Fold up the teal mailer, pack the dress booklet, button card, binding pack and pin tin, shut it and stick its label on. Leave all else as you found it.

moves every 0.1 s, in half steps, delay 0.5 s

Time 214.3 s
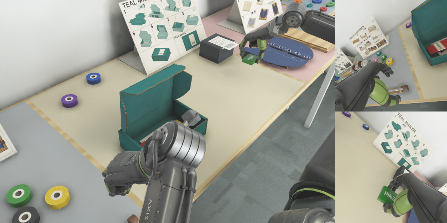C540 R579641492498600502423497564040t515516625i523571625m506572625r491541557l478541551e668611454 L483631340500600500590500456062t515492625i524414626m507415626r490460566l479461559e493607257

R437498400498504500500
R437498400498504500500
R437496400500506502500e395468507
R436496402e386466496
R432498404500504500500e380470489
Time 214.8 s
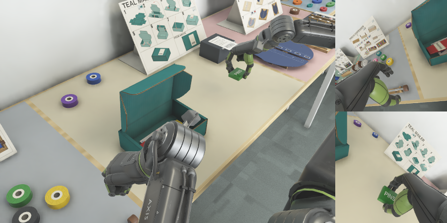C540 R561640465498600502426497567040t514516625i523571625m506572625r490542556l478542551e653605459 L483631340500600500590500456062t515492625i524414626m507415626r490460566l479461559e493607257

R428498407e375476479
R423498413e378478467
R419500419e383482458
R416500428e394488452
R418504447e410498454
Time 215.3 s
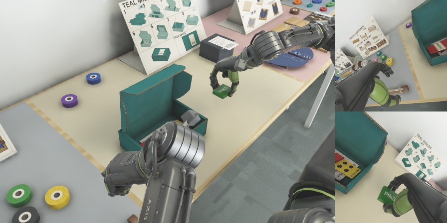C540 R543640438498600502429497570040t514516625i523571625m506572625r490542556l478542551e623597460 L482631340500600500590500456062t515492625i524414626m507415626r490460566l479461559e493607257

R425514481e437510466
R435524512e462518481
R456540524
R476550522
R491556515500500502500
